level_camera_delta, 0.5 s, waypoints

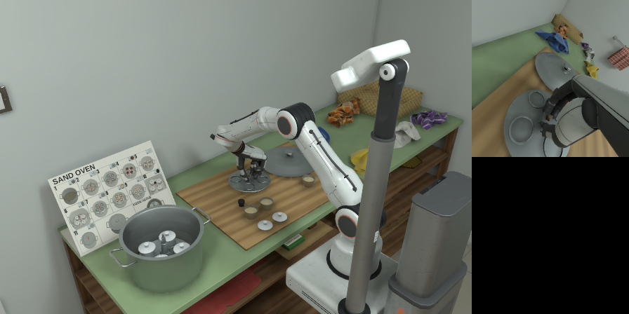R 36 1072 1624, 1 100 0, 77 0 63, 20, tips 21 46 176, 34 88 178, 8 88 177, -14 58 82, -30 58 74. Base. Camera 1110, -1 51 86, 100 2 0

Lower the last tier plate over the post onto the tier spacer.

R482407468500494500486t501516496i499491497m500492497r500502498l500502498 B500500500
